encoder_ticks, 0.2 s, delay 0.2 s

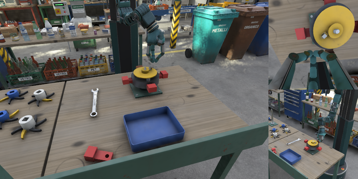R joints -26 15 92 28 -79 136, 448 233 141, 0 0 -100, -32 -95 0, 2, tips 0 -10 152, 8 4 152, -8 5 152. Torso joints 811. Base. Camera 1232 189 478, -82 -8 -57, -7 100 -3
1757,2221,3100,2366,1153,3596,2,0,-10,152,8,4,152,-8,5,152,811,0,0,2048

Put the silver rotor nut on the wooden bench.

1830,2382,2900,2506,936,3216,33,0,-25,153,21,12,152,-21,12,153,811,0,0,2048
